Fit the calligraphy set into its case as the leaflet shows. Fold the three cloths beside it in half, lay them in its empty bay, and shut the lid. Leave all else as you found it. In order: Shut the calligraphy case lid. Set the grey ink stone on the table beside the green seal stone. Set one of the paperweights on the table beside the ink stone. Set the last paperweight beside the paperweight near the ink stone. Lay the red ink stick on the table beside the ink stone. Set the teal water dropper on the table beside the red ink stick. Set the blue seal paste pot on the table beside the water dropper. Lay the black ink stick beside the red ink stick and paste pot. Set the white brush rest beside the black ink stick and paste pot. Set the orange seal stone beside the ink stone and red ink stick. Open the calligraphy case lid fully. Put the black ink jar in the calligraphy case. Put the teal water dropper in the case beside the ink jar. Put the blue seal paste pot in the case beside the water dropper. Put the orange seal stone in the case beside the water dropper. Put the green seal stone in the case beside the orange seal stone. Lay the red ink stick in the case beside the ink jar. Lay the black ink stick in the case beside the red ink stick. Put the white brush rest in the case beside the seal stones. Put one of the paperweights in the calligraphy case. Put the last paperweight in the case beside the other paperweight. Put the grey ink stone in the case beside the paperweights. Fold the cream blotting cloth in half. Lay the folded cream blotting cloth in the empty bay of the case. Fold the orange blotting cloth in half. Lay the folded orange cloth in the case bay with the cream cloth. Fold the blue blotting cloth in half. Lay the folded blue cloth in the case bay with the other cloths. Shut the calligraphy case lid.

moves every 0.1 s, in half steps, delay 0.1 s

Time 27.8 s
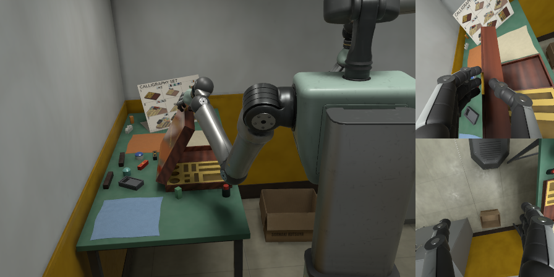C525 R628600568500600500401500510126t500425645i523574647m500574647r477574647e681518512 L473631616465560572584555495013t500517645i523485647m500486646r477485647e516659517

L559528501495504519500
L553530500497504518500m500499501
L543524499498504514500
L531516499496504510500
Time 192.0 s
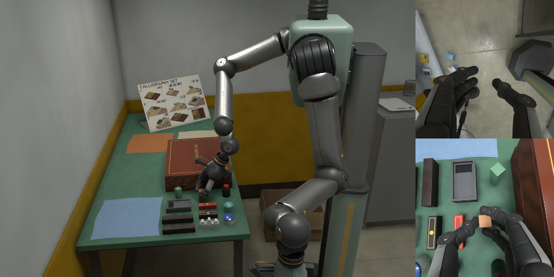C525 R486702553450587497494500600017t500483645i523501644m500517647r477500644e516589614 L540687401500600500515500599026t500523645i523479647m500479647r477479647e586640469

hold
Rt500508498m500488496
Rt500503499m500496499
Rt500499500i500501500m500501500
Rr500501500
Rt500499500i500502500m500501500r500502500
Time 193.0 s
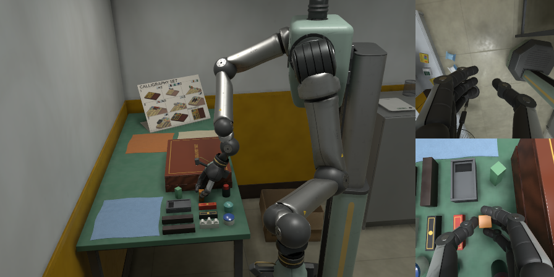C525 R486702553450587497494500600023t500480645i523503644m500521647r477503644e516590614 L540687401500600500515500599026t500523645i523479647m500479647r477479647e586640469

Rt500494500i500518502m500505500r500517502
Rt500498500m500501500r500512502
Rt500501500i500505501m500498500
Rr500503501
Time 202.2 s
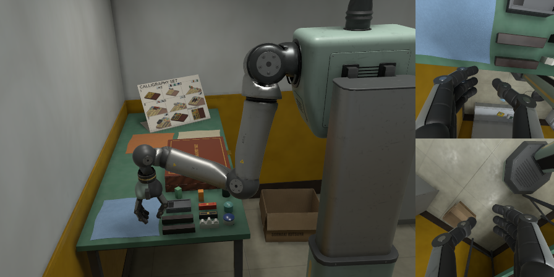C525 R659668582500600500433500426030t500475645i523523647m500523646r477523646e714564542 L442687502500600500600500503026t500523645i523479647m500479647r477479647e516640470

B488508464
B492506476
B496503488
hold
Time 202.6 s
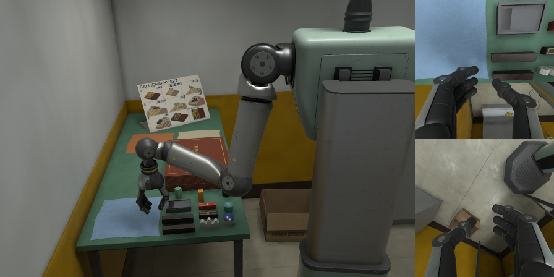C525 R666668571500600500426500432030t500475645i523523647m500523646r477523646e716564530 L442687512500600500600500494026t500523645i523479647m500479647r477479647e514640472

hold
hold
hold
hold
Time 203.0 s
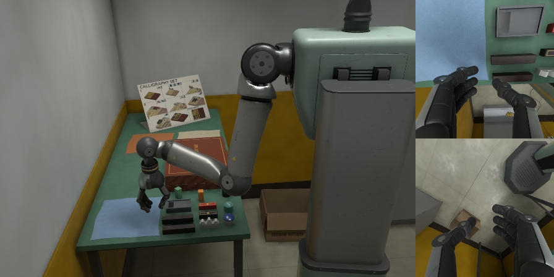C525 R667668571500600500426500433030t500475645i523523647m500523646r477523646e716564529 L442687513500600500600500493026t500523645i523479647m500479647r477479647e514640472

hold
hold
hold
L516494517503504507500
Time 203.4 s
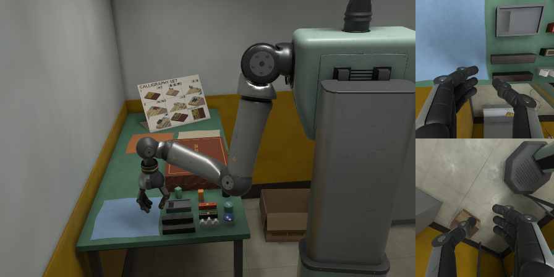C525 R667668571500600500426500433030t500475645i523523647m500523646r477523646e716564529 L442687512500600500600500493026t500523645i523479647m500479647r477479647e514640472

L530488537506508513500
L546482556509512518500
L555478572511516522500
L559476576512516524500
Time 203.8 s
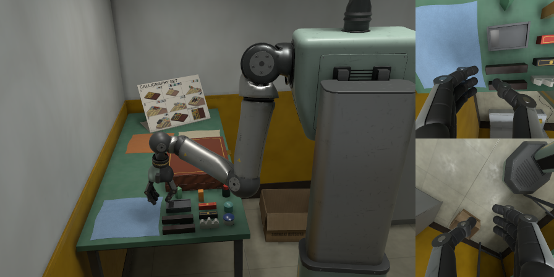C525 R667668570500600500426500433030t500475645i523523647m500523646r477523646e716564529 L451684525488599506598513485026t500523645i523479647m500479647r477479647e522641471

L560478577512516526500
L559478576512516526500
L558478578512518524500
L558478578512518524500
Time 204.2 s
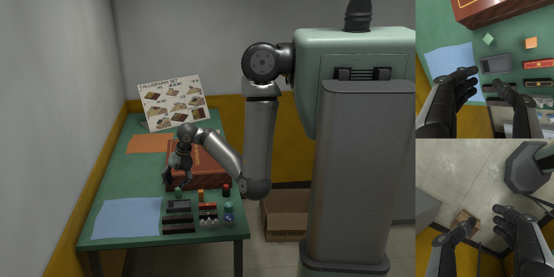C525 R667668571500600500426500433030t500475645i523523647m500523646r477523646e716564529 L462679540472595516592531476026t500523645i523479647m500479647r477478647e528641467

L557478574512516524500
L550486555509512518500
L541494535506508511500e416482505
L538496528507508507500e419478523
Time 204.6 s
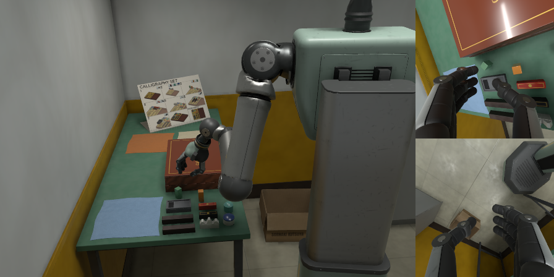C525 R667668570500600500426500433030t500475645i523523647m500523646r477523646e716564528 L473676554459588526583548470026t500523645i523479647m500479647r477478647e512636460

L540494529505508507500e380462537
L536494526505506507500e348436560
L533498520503506507500e353420581
L532500515503504505500e373412597
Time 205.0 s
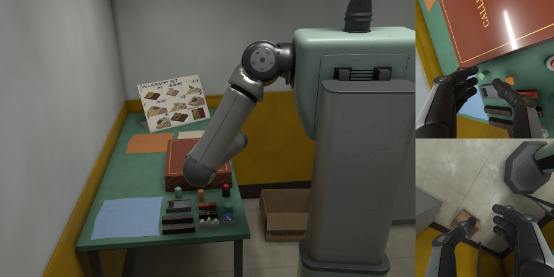C525 R667668571500600500426500433030t500475645i523523647m500523646r477523646e716564528 L482675561455584531578554468026t500523645i523479647m500479647r477478647e487627468

L532498513503504505500e403416600
L534496516501504504500e432424594
L536496516501504504500e456438582
L547496520503506507500e470442584
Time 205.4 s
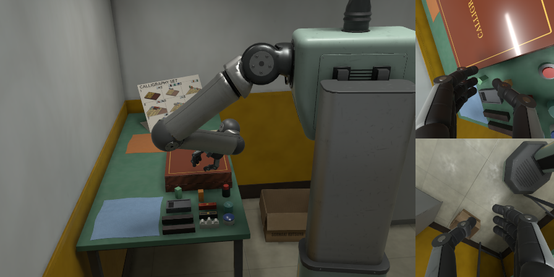C525 R667668571500600500426500433030t500475645i523523647m500523646r477523646e716564529 L487675565452581534574558467026t500523645i523479647m500479647r477478647e464608490

L557496525505508509500e485452583
L560496528505508509500e501476567
L568498531504510511500e517498568
L575498535504510511500
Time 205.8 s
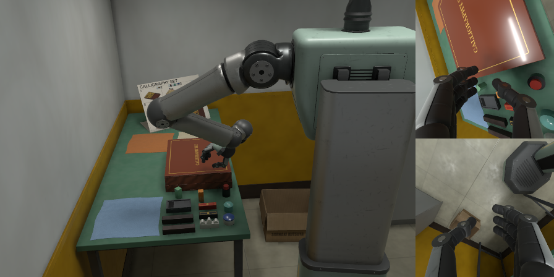C525 R667668571500600500426500433030t500475645i523523647m500523646r477523646e716564528 L498675571447575539567566466026t500523645i523479647m500479647r477478647e459596507

L581496539506510513500
L586498544508512515500
L589496549510512516500
L589496549508512515500
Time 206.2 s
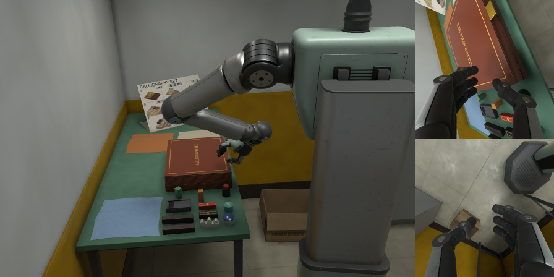C525 R667668571500600500426500433030t500475645i523523647m500523646r477523646e716564528 L517674582442565549555576465026t500523645i523479647m500479647r477478647e472602529

L589498549507512517500
L588498547509512518500
L583500548509514518500
L565508549509514520500
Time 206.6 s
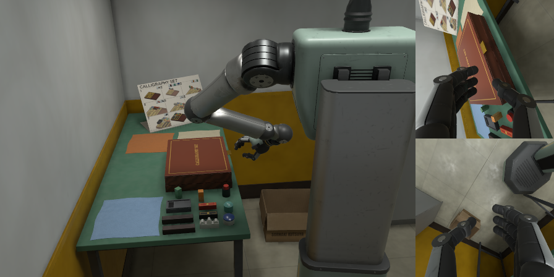C525 R667668571500600500426500433030t500475645i523523647m500523646r477523646e717564528 L536674593438553558540585465026t500523645i523479647m500479647r477478647e491608543

L536520550509514522500
L498536550511516522500
L466546549511516522500
L444548548507512517500
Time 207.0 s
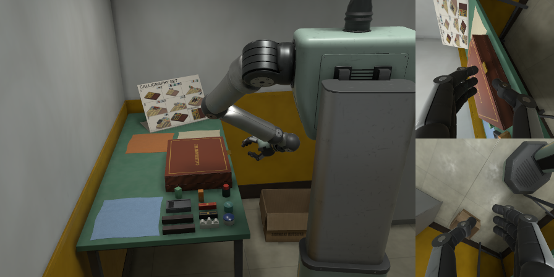C525 R667668571500600500426500433030t500475645i523523647m500523646r477523646e717564528 L539680604437539567523592468026t500523645i523479647m500479647r477478647e501608550

L439542539505508509500
L447530528
L465516517
L483506505
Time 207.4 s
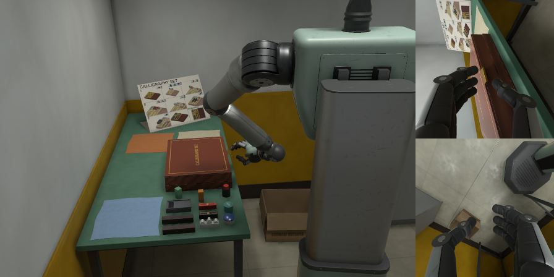C525 R667668571500600500426500433030t500475645i523523647m500523646r477523646e717564528 L527688613438533572515594470026t500523645i523479647m500479647r477478647e502605553

L494500499500500500500
hold
hold
hold
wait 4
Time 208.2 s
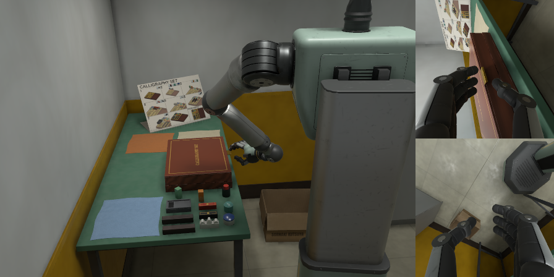C525 R667668571500600500426500433030t500475645i523523647m500523646r477523646e717564528 L526688613438533572515594470026t500523645i523479647m500479647r477478647e502605553

L500498498
R498506498e498508502 Le498504500
R498516498e498518502 L500496498e492510501
R500524498e498526502 Le488514502
R500528498e498530502 Le485518504
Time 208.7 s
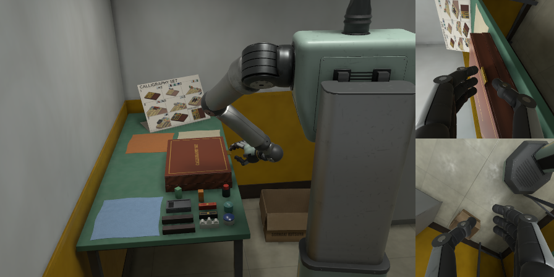C525 R667671570500600500426500433030t500475645i523523647m500523646r477523646e717565528 L527688613438533572515594470026t500523645i523479647m500479647r477478647e501606553

R500530498e498534502 L498498498e483520503
R498528498e498534502 L498500498e486520502
R498522498e498528502 Le490516500
R498516498e497518504 Le494512501
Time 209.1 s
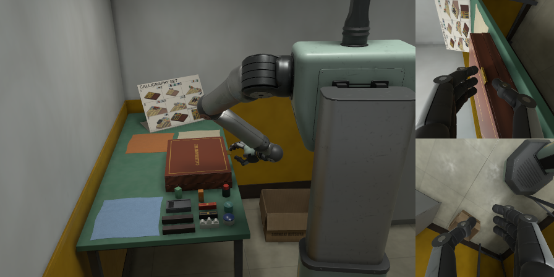C525 R667678570500600500426500433030t500475645i523523647m500523646r477523646e717574528 L526688613438533572515594470026t500523645i523479647m500479647r477478647e496610553

R500508498 L500500498
hold
hold
hold
R498500498
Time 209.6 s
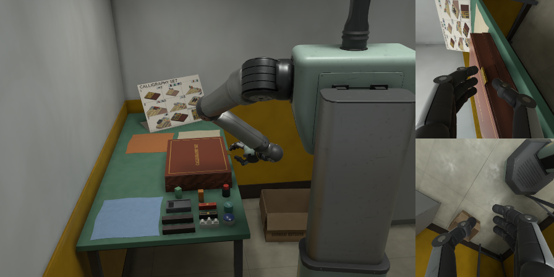C525 R667680570500600500426500433030t500475645i523523647m500523646r477523646e717575528 L526688613438533572515594470026t500523645i523479647m500479647r477478647e496611553

Lt500498500i500502500m500502500r500502500
L493500503t500498499r500502499
L486500510t500495498i500503499m500503499r500504499
L481502515t500498500i500502500m500502500r500502500
L477504519t500497499i500502499m500502499r500502499
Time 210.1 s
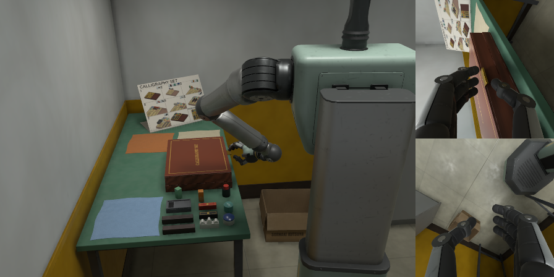C525 R667680570500600500426500433030t500475645i523523647m500523646r477523646e717575528 L525689614438533572515594470021t500520644i523481647m500482646r477481646e496610553

L476504520t500495499i500503499m500503499r500503499
L479502517t500501500i500499500m500499500r500499500
L486502512t500501501i500499501m500499501r500499501
L491500507t500502501
